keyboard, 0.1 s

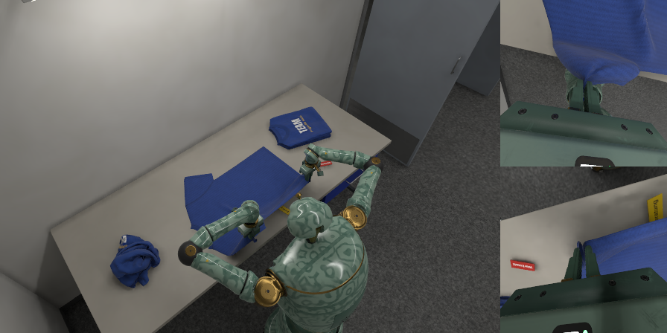R 278 1430 1079, 0 100 0, -77 -1 -64, 9. L -29 1373 711, 1 100 -1, 77 0 64, 5. Base. Camera 2342, -2 77 63, 100 3 0

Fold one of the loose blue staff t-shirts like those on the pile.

R> a1 f1 w2 x1 L> a7 r5 w10 x2
